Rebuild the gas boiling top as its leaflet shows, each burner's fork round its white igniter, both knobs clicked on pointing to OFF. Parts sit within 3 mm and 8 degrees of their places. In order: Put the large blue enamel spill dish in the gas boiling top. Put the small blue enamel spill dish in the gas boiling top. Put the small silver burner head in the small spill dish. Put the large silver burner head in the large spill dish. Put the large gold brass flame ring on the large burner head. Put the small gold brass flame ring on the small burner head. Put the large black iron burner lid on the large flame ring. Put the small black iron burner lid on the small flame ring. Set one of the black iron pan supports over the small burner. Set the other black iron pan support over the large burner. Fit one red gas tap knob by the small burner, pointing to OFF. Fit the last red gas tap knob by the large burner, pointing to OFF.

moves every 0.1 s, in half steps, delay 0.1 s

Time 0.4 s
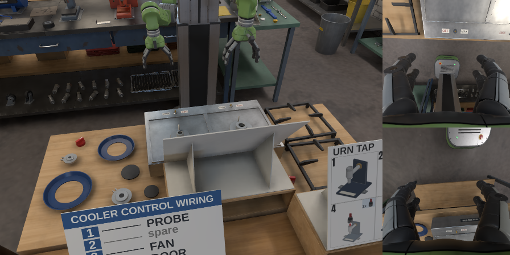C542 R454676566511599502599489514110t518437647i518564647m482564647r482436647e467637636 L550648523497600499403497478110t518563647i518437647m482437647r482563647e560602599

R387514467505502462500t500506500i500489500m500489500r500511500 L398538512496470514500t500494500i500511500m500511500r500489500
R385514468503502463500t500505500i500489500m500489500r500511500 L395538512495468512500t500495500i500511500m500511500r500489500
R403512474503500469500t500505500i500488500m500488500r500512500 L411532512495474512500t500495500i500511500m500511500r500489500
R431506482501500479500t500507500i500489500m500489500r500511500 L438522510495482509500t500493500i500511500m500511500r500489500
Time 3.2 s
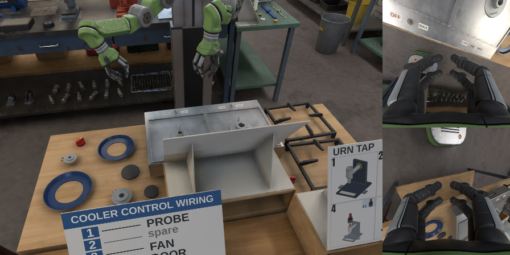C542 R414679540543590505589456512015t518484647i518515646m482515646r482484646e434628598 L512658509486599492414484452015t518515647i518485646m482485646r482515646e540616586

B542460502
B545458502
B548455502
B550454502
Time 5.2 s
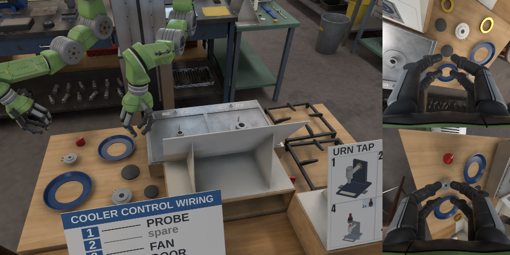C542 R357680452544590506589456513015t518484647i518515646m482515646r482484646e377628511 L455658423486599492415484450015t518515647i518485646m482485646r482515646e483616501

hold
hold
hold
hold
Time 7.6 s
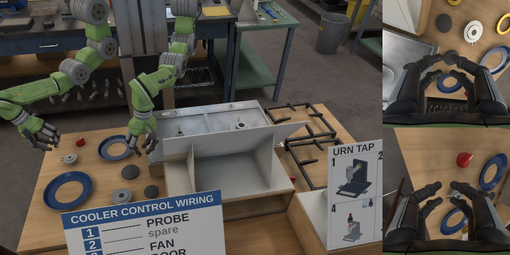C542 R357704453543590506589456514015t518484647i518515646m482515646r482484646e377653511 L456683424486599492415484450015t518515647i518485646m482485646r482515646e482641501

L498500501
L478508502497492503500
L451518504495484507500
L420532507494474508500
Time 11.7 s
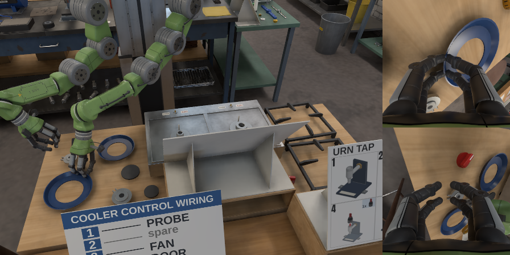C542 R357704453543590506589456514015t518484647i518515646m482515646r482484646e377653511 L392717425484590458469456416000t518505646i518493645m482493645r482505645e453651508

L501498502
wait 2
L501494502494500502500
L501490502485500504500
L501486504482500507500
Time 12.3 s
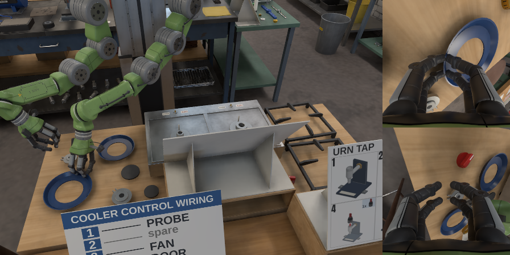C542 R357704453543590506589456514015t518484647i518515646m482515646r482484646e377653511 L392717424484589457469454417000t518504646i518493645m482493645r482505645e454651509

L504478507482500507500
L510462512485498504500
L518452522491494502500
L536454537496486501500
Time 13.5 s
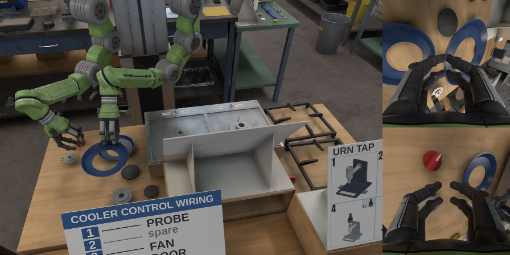C542 R387707456542590507589457514015t518484647i518515646m482515646r482484646e392664523 L425694449502581442503442419000t518505646i518493645m482494645r482505645e477669537

R563504510 L587466545500468497500
R532502504 L591470541500468497500
R510500502 L593472537502468499500
Re500456503 L596474534502468499500
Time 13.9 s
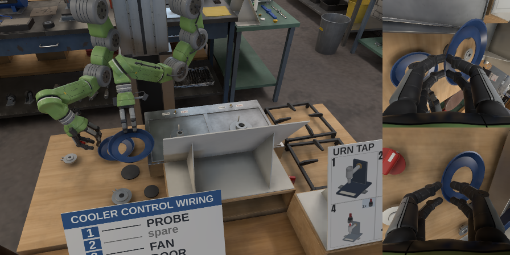C542 R399708457543590507589457514015t518484647i518515646m482515646r482484646e394667526 L442688457513581443520442421000t518505646i518493645m482494645r482505645e483669543

Re500456503 L595476533500468497500
L598478530500466497500
L600482526500466497500
L601488525500466497500
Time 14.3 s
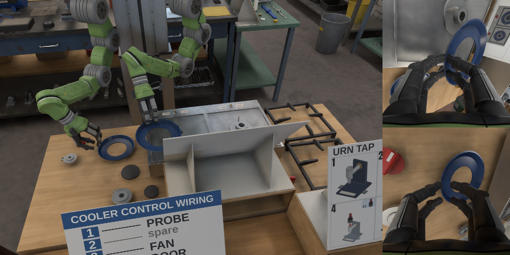C542 R399708457543590507589456514015t518484647i518515646m482515646r482484646e394667525 L466682465527582449540442429000t518505646i518493645m482494645r482505645e492667550

Re503456503 L603494524500468497500
Re503456503 L603498521500468497500
Re503456503 L603502521502466499500
Re503456503 L603502518500466500500
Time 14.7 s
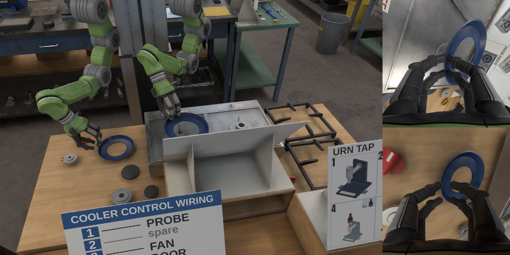C542 R399708457543590507589456514015t518484647i518515646m482515646r482484646e394667525 L486681469538582456554442438000t518505646i518493645m482494645r482505645e495667555

Re503456503 L605502517499468498500t501473482m499536475
L605502517500468497500
L602504516500468497500
L602504516500468497500
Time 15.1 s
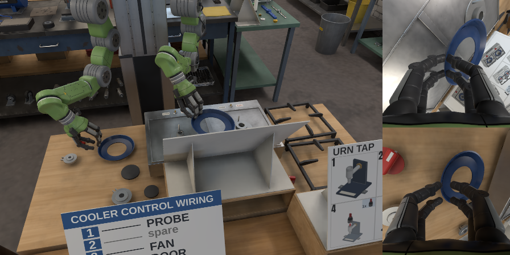C542 R399708457543590507589456514015t518484647i518515646m482515646r482484646e394667525 L509681472546582467567443453000t518505646i518493645m482494645r482505645e496667558

Re500502500 L600506513500470497500e496498493
L581508510500474497500
L557506509500482497500
L532502507500490497500
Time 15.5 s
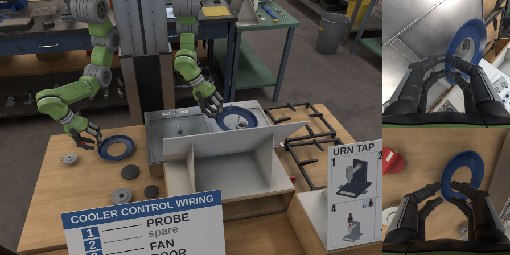C542 R399708457543590507589456514015t518484647i518515646m482515646r482484646e394667525 L529683474553582478576443468000t518505646i518493645m482494645r482505645e496667557

hold
hold
L500500503499500498500
hold
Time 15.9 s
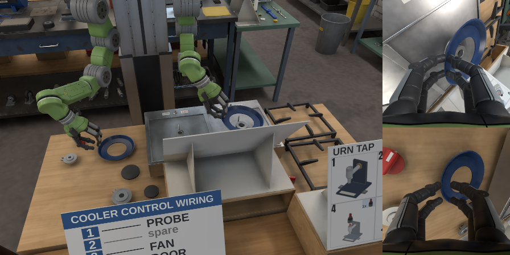C542 R399708457543590507589456514015t518484647i518515646m482515646r482484646e394667525 L533683475554582480577442471000t518505646i518493645m482494645r482505645e496668556

hold
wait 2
R498500501 L498500501
R497500500 L497500500
hold
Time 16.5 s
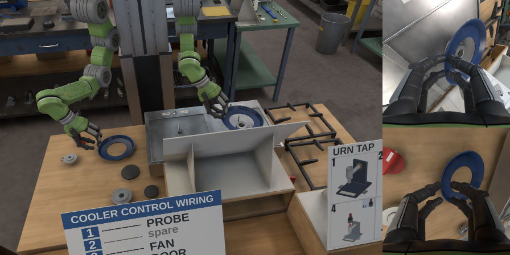C542 R399708457543590507589456514015t518484647i518515646m482515646r482484646e394667525 L533684475554582480576442472000t518505646i518493645m482494645r482505645e496668556

hold
hold
L503502503498500491500
L504506505496500485500
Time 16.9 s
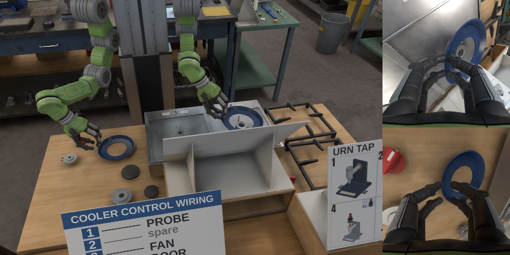C542 R399708457543590507589456514015t518484647i518515646m482515646r482484646e394667525 L533684475555581480576441472000t518505646i518493645m482494645r482505645e496668556

L501514504497500490500
L500524503
L500532503499500498500
R501502502 L500532503
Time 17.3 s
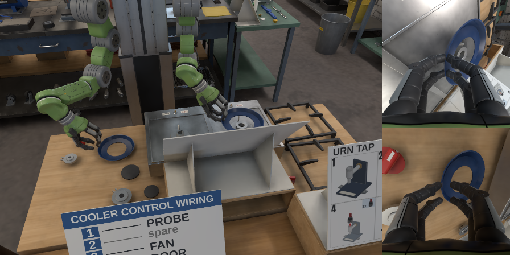C542 R398708457543590507589456514015t518484647i518515646m482515646r482484646e394667525 L534688475560577479572437473000t518505646i518493645m482494645r482505645e496670559

R501516502500498500500 L500524503
R501530502e500508500 L500516503498500501500
R504532502 L501510502502500509500
R508526504 L503504500506500516500
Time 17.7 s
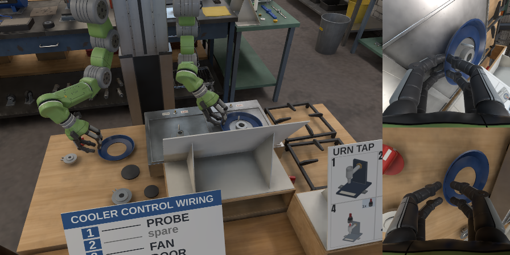C542 R399713457543590507589456515015t518484647i518515646m482515646r482484646e394668525 L534694475559578478573437473000t518505646i518493645m482494645r482505645e496672561

R508518504500500500500 L503500500508500522500
R507512502t500503500i500498500m500498500r500502500 L503500500509500524500
R504506502t500505500i500496500m500496500r500505500 L503500500506500516500
R503504503i500495500m500495500
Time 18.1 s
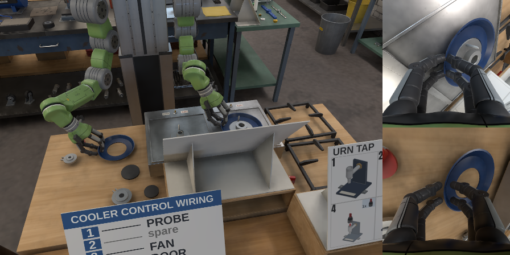C542 R400716457543590508589456515012t518486646i518515646m482515646r482485646e394671526 L534694475546587484582451470000t518505646i518493645m482494645r482505645e496670556

R501502504t500504500i500495500m500495500r500505500 L500500503500500503500
Rt500504500i500495500m500495500r500505500 L500500503
Rt500504500i500495500m500495500r500505500 L500500503
Rt500502500i500495500m500495500r500505500
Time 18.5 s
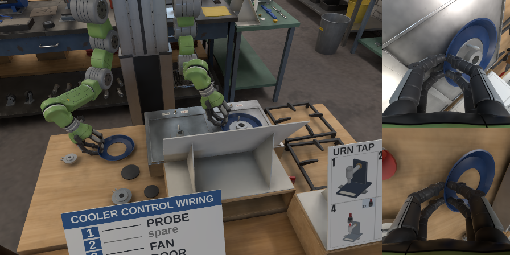C542 R401717457543590508589456515001t518492646i518509647m482509647r482491647e395671526 L534694475544588484583453469000t518505646i518493645m482493645r482505645e496670555

Rt500504498i500493497m500493497r500507497
Rt500515492i500478488m500478488r500522488
Rt500525485i500465476m500466476r500535476
Rt500527482i500462472m500463472r500538472
hold
Rt500526483i500463473
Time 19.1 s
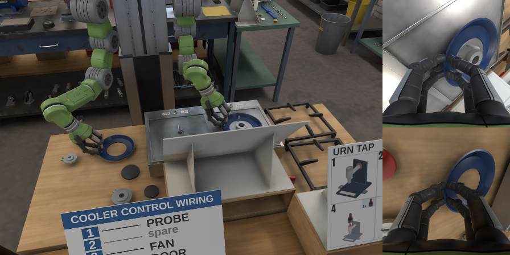C542 R401717457543590508589456515000t519494645i518506646m482506645r482494646e395671526 L534695475544588484583453469000t518505646i518493645m482493645r482505645e496670555

Lt500479488i500529482m500529483r500472482
Lt500493496i500511495m500511495r500490495
Lt500501500i500500501m500499500r500501500
Lt500501500i500499500r500501500
Lt500501500i500499500m500499500r500501500
Lt500502499i500498499m500499499r500501499
Lt500506500i500495500m500496500r500505500
Lt500507500i500494500m500494500r500506500
Lt500505501i500494501r500505501
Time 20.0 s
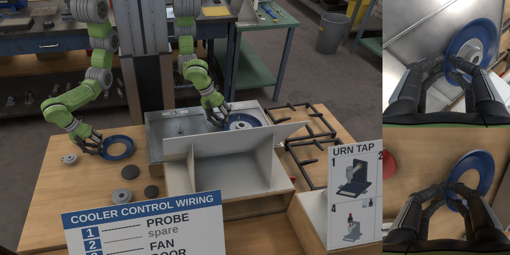C542 R401717457543590508589456515000t519495645i518506646m482506645r482494646e395671526 L534695475544588484583453469004t518509646i518490645m482490645r482509645e496670555

Li500494501m500495501r500503501
hold
L500500503i500494502m500496502
L498496501m500496502
R498494501502500493500 L494484502i500494502m500495502
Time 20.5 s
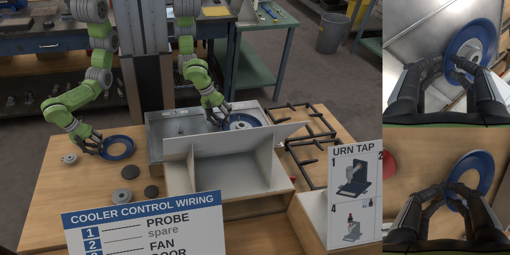C542 R401717457543590508589456515000t519495645i518506646m482506645r482494646e395671526 L534694475544588484583453469013t518514647i518486645m482486646r482514646e496670555

R497484500503500485500 L490472503t500503500i500492501m500493501r500504500
R497468500502500483500 L487460506501500502500t500509500i500491500m500491500r500509500
R506452501501500486500 L481454511503500503500t500514500i500489499m500488499r500514500
R524436498502496493500 L463472528505500509500t500517500i500486499m500485499r500517500
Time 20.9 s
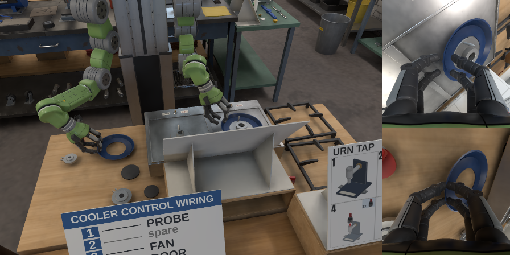C542 R400713457551586509584448515000t519495645i518506646m482506645r482494645e393669524 L532689475544589484583453469024t518518647i518478647m482479647r482517646e496667554

R545424494500490497500 L443494545506500516500t500516500i500486500m500485500r500517500
R560420494502488499500 L422508560508500522500i500491500m500490500
R570424491502486499500e512430483 L407514567509500526500e499488530
R581438487499484498500 L404522567510500528500
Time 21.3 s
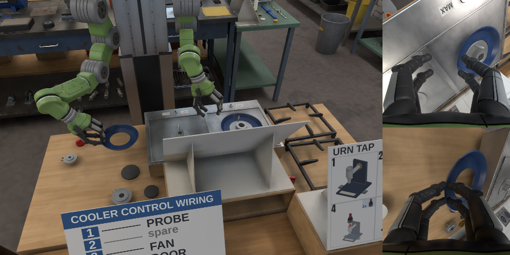C542 R409698456553584513582446519000t519495645i518506646m482506645r482494645e394658522 L519686485534593488587464467058t518537647i518463647m482463647r482535647e496663561

R589452485499482498500 L411528561509500526500
R594466484500480497500 L431526552508500522500
R598472483500480497500 L454518536506500516500
R601476484499480498500 L476512518
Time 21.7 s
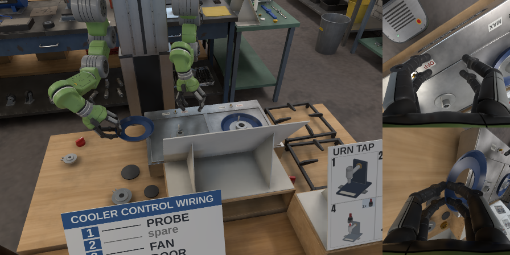C542 R431687452550584521578446531000t519495645i518506646m482506645r482494645e400650513 L499691499516598494592483465061t518538647i518462647m482461647r482538646e498661573

R601476484499480498500i500462472r500536474
R599478485499480498500
R599480485499480498500
R598492483499480498500t499525485 Le500490503
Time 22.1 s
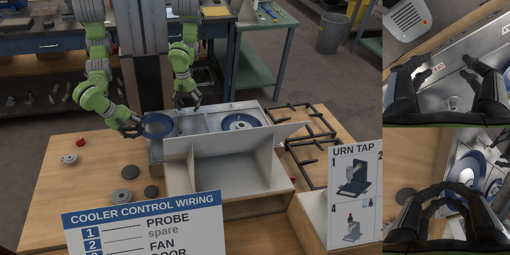C542 R451683449546584528573446542000t519495645i518506646m482506645r482494645e406649504 L498692500514599495593485465061t518538647i518462647m482461647r482538646e498661573

R595504483499482498500
R578508487499486498500
R555508491497490497500
R526504497
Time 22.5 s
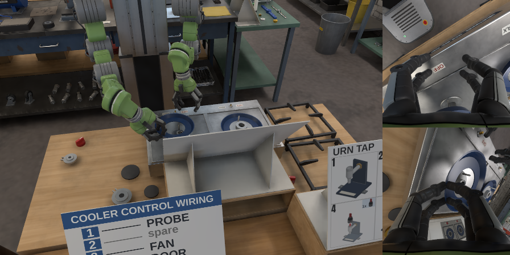C542 R473683445541584535566446553000t518495645i518506646m482506645r482494645e418647492 L498693500514599495593485465061t518538647i518462647m482461647r482538646e498660574

R506500501
R497498500499500498500
hold
hold
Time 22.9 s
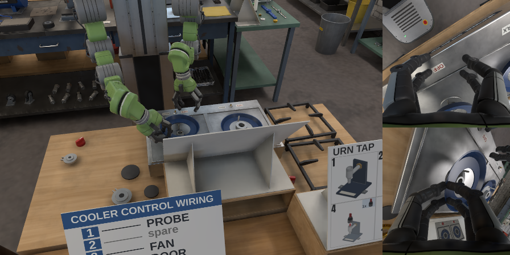C542 R475684445541584535565446554000t518495645i518506646m482506645r482494645e419648492 L498692500514599495593485465061t518538647i518462647m482461647r482538646e498660574

R498498501
hold
R497500503502500496500
R497502503506500492500
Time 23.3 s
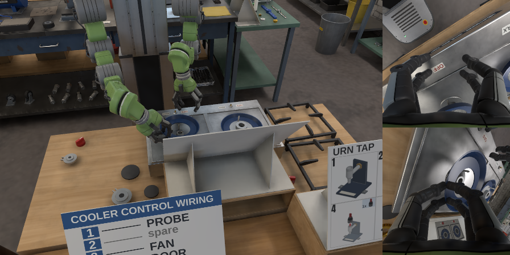C542 R475684444541584535565446554000t518495645i518506646m482506645r482494645e419648492 L498693500514599495593485465061t518538647i518462647m482461647r482538646e498660574

R497510503509500492500
R497522503
R500532503
R500532503
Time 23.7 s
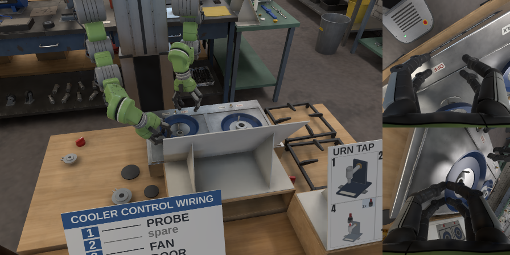C542 R474686445545581539562441551000t518495645i518506646m482506645r482494645e418649491 L498692500514599495593485465061t518538647i518462647m482461647r482538646e498660574

R500528503
R498520501
R498512501496500501500
R500506503492500506500
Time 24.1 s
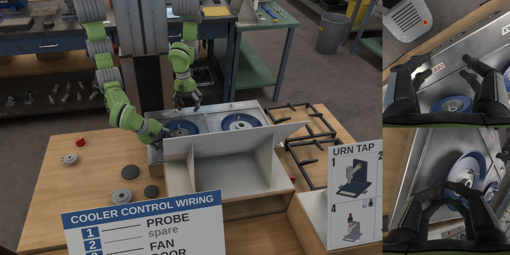C542 R475693445545581539562441551000t518495645i518506646m482506645r482494645e418652492 L498692500514599495593485465061t518538647i518462647m482461647r482538646e498660574

R501502504491500510500
R501502504489500515500
R501504504490500513500
hold
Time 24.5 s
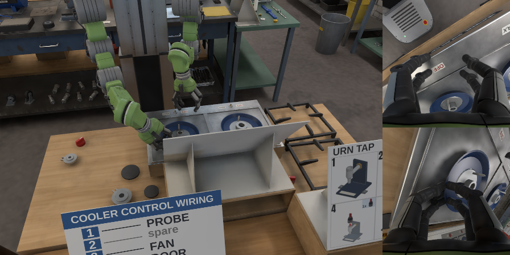C542 R475694445538586533566450555000t518495645i518506646m482506645r482494645e419653494 L498692500514599495593485465061t518538647i518462647m482461647r482538646e498660574

R498498501
hold
hold
hold
Rt500519489i500470480m500471482r500528482
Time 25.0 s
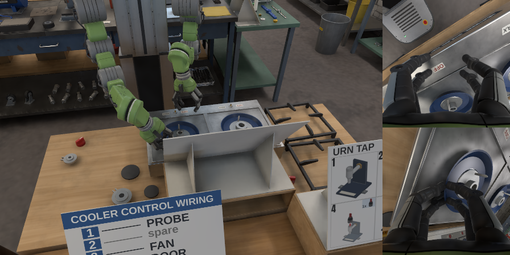C542 R475695445536588531568452556000t519494646i518506646m482506646r482494646e420653494 L498693500514599495593485465061t518538647i518462647m482461647r482538646e498660574

Rt500507497i500489495m500489495r500511495
Rt500499500i500501500m500501500r500500501
Rt500499500i500501500m500501500r500499500
Rt500499500i500501500m500501500r500499500
Rt500498499i500501499m500501499r500498499
Rt500495500i500505500m500504500r500495500
Rt500493500i500506500m500506500r500494500
Rt500493501r500493500
Rt500493502r500494501
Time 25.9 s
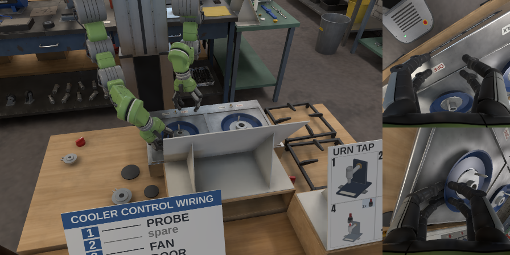C542 R475694445536588531568452556006t519489645i518512646m482511646r482489646e420653494 L498692500514599495593485465061t518538647i518462647m482461647r482538646e498660574

Rt500493502i500501500r500494501
Rt500496502r500497502
R497498500t500501500i500493498m500494498r500504499
R495486497t500507498i500486495m500487495r500512496
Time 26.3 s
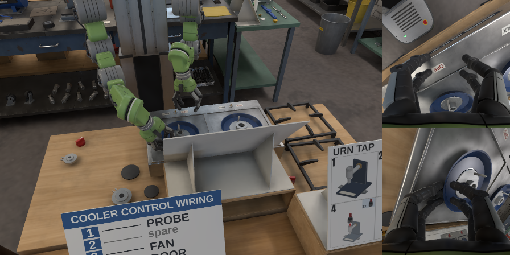C542 R475694445536588531568452556012t519487645i518515646m482515646r482486646e420652494 L498692500514599495593485465061t518538647i518462647m482461647r482538646e498660574

R489470493t500509496i500484493m500484493r500515493
R485458494t500501499i500497498m500497498r500504498
R477458498498496501500t500484502i500518503m500517503r500484502 L499496498
R455476499494488505500t500474503i500530504m500528504r500473504 L498490476
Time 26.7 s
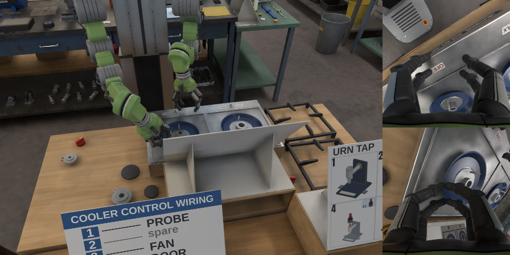C542 R472688444536588531568453557000t519490644i518505643m482507643r482493643e419650493 L498692500514599495593485465061t518538647i518462647m482461647r482538646e498660574

R428500501492482509500t500477502i500528503m500527503r500474503 L494484445501500502500
R402516498491476510500 L481480417501500504500
R384524498488470510500 L465476399501500504500
R375526500486468512500r500497500 L447474396501500504500
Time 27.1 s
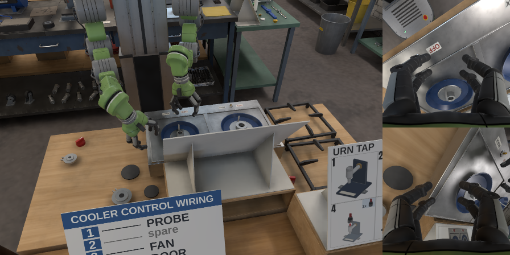C542 R455688443526592529561461569052t519465647i518534646m482534646r482467647e414645496 L495689486512599497593488465061t518538647i518462647m482461647r482538646e497657561

R373526501486466512500 L431474404499502506500
R375526500485466513500 L420478416498502507500
R376526502483468511500 L413486424498500507500
R376524502484468508500e467498535 L407500429
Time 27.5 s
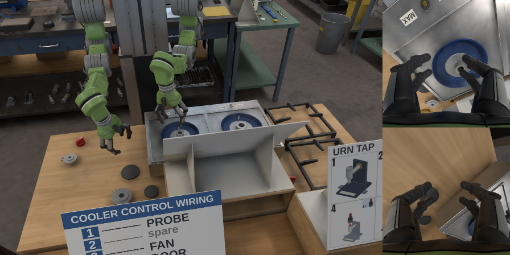C542 R423695443511597521542476588054t519465647i518535646m482535646r482465647e404643506 L477685463508600499593492465061t518538647i518462647m482461647r482538646e490650534

R373526501484468508500 L401514431498500507500
R373528501482468507500 L400520430499500508500
R375526500482468507500e473530530 L406522428498500507500e455478428
R379524499481468505500e475536526 L413526427498502507500e460458437
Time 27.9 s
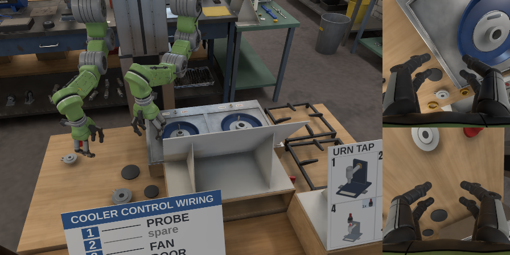C542 R399700443504599512523487597054t519465647i518535646m482535646r482465647e399644512 L458688450506600500593495465061t518538647i518462647m482461647r482538646e482651520

R388524503483470504500 L422532425496500508500
R412518503487478503500 L440548428498500507500
R442512502490486503500 L457560436
R472506500494492502500 L473556452497500505500
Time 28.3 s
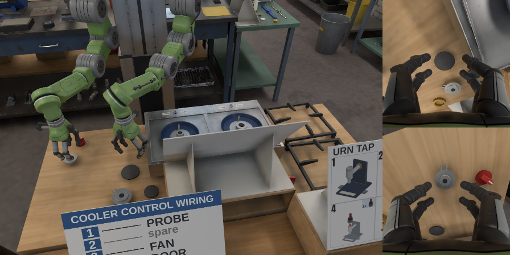C542 R377704443501600501504499600054t519465647i518535646m482535646r482465647e394649517 L442697433503600502593498464061t518538647i518462647m482461647r482538646e473644504

L486542467
R501498504 L496522485495500504500
R501498504
L501500504497500503500
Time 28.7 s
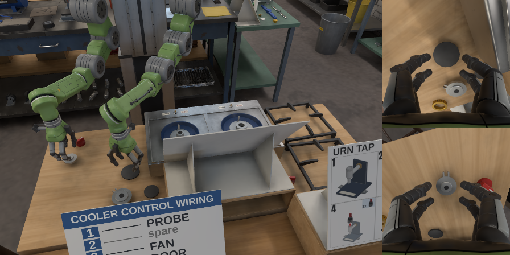C542 R374705443501600500502500600054t519465647i518535646m482535646r482465647e393650518 L439705427501600501593500464061t518538647i518462647m482461647r482538646e470643497

hold
L501502502e499512498
L503520503e501518502
R503500500 L504536505498500501500e504516505
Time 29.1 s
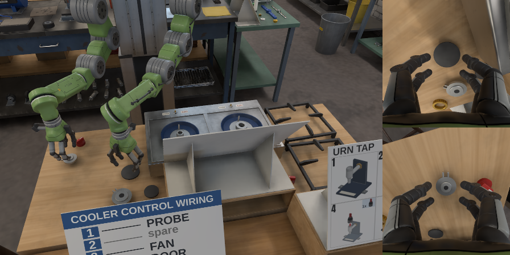C542 R374705443501600500502500600054t519465647i518535646m482535646r482465647e393651518 L439707427500600500593500464061t518538647i518462647m482461647r482538646e470647498

R504512502500500503500 L504540505e504512505
R505528503 L502540506
R504536502 L501530504
R501536502 L501516502
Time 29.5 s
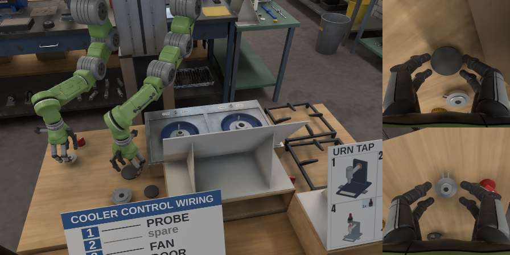C542 R375711443500600500502500600054t519465647i518535646m482535646r482465647e393654518 L439715428500600500593500464061t518538647i518462647m482461647r482538646e471649499

R501526502 L501508502
R501514502t500503500i500498500m500498500r500503500 L501502502i500503500m500503500
R503506503t500505500i500496500m500495500r500505500 Li500505500m500505500
R501504504t500505500 L503502503
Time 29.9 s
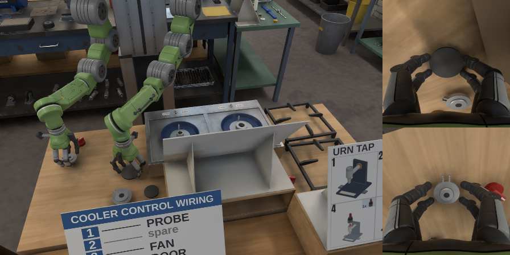C542 R375715442500600500502500600051t519467647i518534646m482534646r482467647e393656518 L439717428500600499593500464060t518539647i518463647m482463647r482539646e471649499

Rt500505500i500495500m500495500r500505500 Lt500496500r500495500
Rt500505500i500496500m500495500r500505500 Lt500492499i500508499m500508499r500490499
Rt500505500i500496500r500505500
Rt500505500i500496500m500495500r500505500 Lt500494499
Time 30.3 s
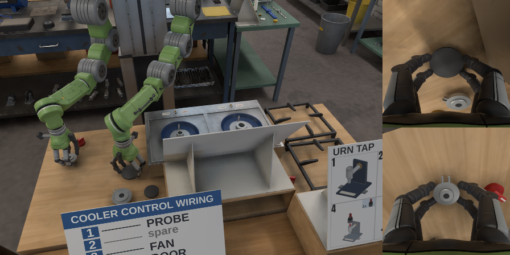C542 R375715443500600500502500600041t519472647i518530646m482529646r482471647e393656518 L439717427500600499593500464058t518538647i518464647m482464647r482537646e471649499

Rt500499500i500496500m500501500r500500499 Li500508499
Rt500504499i500495499m500494499r500506498 L501502504t500493499i500510498m500509498r500491499
Rt500511497i500486497m500484496r500516496 Lt500493499i500511498m500510498r500489498
Rt500518494i500478493m500475492r500525492 L503500503t500493499i500512498m500511498r500488498
